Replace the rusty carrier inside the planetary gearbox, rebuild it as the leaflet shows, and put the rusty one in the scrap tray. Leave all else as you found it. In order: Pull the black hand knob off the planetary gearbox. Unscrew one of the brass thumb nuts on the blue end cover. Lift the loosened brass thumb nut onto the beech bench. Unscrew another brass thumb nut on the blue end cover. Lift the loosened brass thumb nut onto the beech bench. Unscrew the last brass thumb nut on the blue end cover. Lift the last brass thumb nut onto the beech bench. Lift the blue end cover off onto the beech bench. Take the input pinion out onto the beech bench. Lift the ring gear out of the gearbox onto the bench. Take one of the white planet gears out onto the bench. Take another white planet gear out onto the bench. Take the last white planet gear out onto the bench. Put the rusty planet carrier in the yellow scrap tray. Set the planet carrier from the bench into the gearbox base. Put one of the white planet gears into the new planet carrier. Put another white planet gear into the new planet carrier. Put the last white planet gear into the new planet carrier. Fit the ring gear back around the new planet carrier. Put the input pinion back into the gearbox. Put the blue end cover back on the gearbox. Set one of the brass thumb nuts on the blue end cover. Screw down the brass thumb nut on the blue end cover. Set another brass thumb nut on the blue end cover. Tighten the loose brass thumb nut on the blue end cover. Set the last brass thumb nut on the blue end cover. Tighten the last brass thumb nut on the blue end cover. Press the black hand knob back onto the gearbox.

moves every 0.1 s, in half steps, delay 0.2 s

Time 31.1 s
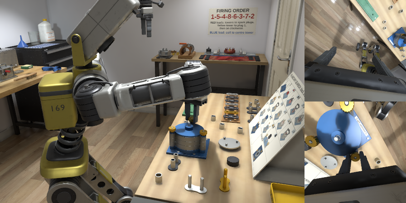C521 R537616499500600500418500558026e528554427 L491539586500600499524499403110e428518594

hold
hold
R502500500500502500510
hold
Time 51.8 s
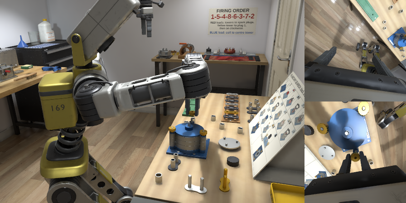C521 R538609498500600500409500542026e528553426 L492539586500600499524499403110e428518594

R492486442500570500500e486482447
R490496429500582500500e481488431
R489504417500586502500e476494420
R489508409500588502500e469500414
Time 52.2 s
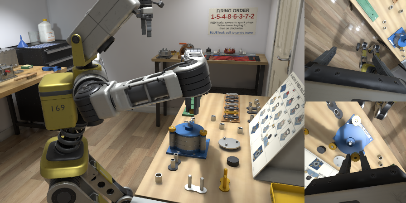C521 R536603488501600500437500578026e525549418 L491539586500600499524499403110e428518594

R489514407498590500500e465506414
R489520407498590500500e459510417
R489526409500590502500
R489532413500590500500
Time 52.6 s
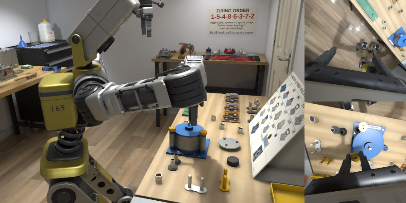C521 R534606467500600500500500600026e519549399 L491539586500600499524499403110e428518594

R490542419498588500500
R490552427498588500500
R491562440500588500500e460530455
R494568452500586500500e469526468
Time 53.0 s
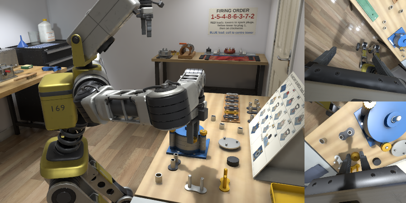C521 R531614448500600500563500578026e508554382 L491539586500600499524499403110e428518594

R496568468500572500500
R499564482500554500500
R499554490500534500500
R500542496500516500500
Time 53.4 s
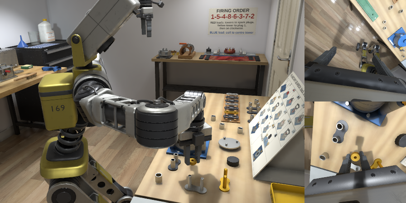C521 R530629439500600500596500529026e501561374 L491539586500600499524499403110e428518594

R500528500
R500516502
R500508500
hold
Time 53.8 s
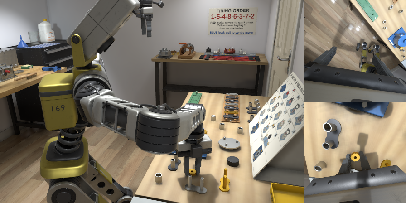C521 R530637438500600500598500518026e502564374 L491539586500600499524499403110e428518594

hold
R500506500500500500514
hold
hold
R500498500
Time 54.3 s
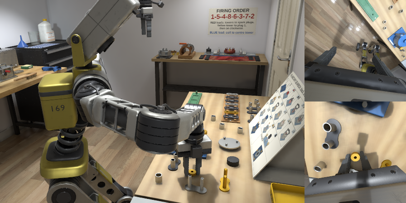C521 R530638438500600500598500518041e502564375 L491539586500600499524499403110e428518594

R500490500
R500478500
R500470502500510500500
R502466504500522500500
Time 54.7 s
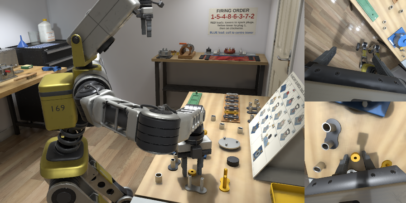C521 R530638439500600500598500518040e502564374 L491539586500600499524499403110e428518594

R504462506500540500500
R505458512500560500500e507480510
R507456517500576500500e511474513
R510454523500586500500
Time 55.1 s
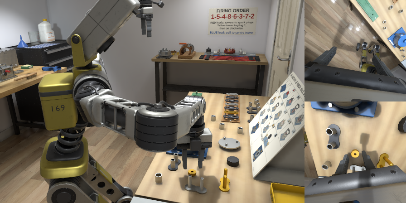C521 R531630439500600500600500501040e501562374 L491539586500600499524499403110e428518594

R512454529500590502500
R517456535500592502500
R519458541500592500500
R520460545500592500500e529466544
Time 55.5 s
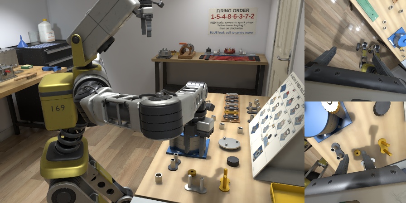C521 R533620444500600500581500442040e505557378 L491539586500600500524499403110e428518594

R520464547500592500500e528462546
R522468546500592500500
R520472545500592500500
R519476543500592500500
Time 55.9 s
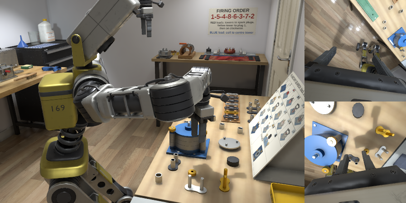C521 R537611454500600500524500403040e511550387 L491539586500600500524499403110e428518594

R517484539500592500500
R515490535500592500500e513478537
R512498529500590500500e509476533
R512504523500586500500
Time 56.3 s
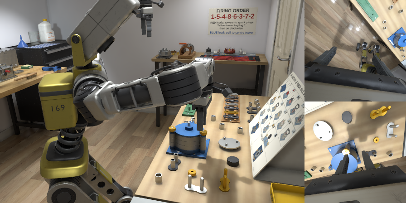C521 R541606463500600500456500410040e516545396 L491539586500600499524499403110e428518594

R510512519500574500500
R507520513500554500500
R503528508500534500500
R502538504500518500500
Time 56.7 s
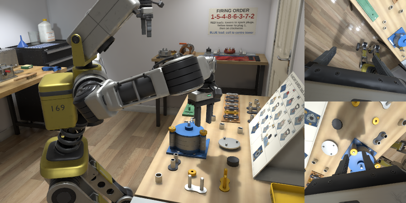C521 R543606468500600500414500449040e518542402 L491539586500600499524499403110e428518594

R500540502
R500534500
R500520500
R500508500
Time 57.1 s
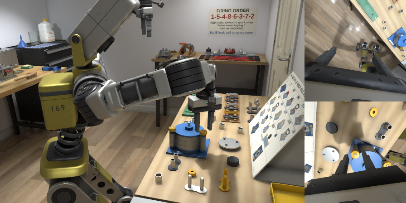C521 R544614470500600500405500470040e519544404 L491539586500600499524499403110e428518594

hold
hold
R500500500500500500460
hold
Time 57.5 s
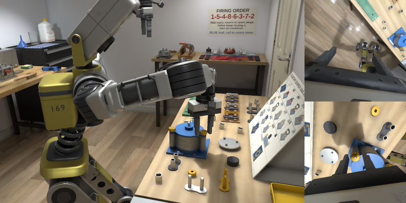C521 R544617470500600500405500470040e520545404 L491539586500600499524499403110e428518594

hold
hold
R498500500500492500500
R500500500500452500500
